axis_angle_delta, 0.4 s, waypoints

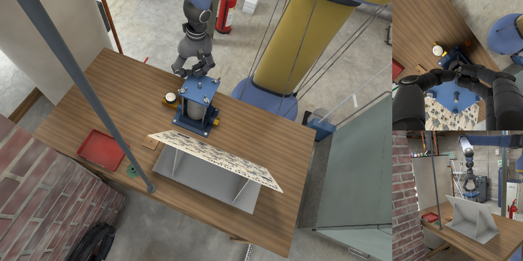R 645 -398 232, 0 0 -100, -70 72 0, 5, tips 0 -17 158, 15 14 160, -15 8 160. Base. Camera 1148 -216 900, -40 -11 -91, -39 92 6

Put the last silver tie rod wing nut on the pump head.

position: -0.2 0.3 1.1; rotation: -0.11 -0.99 0.01 0.1; gripper: 1.1; thumb: 0.0 -0.4 0.0; index: 0.0 0.3 0.1; middle: 0.0 0.3 0.0
base: 0.0 0.0 0.0
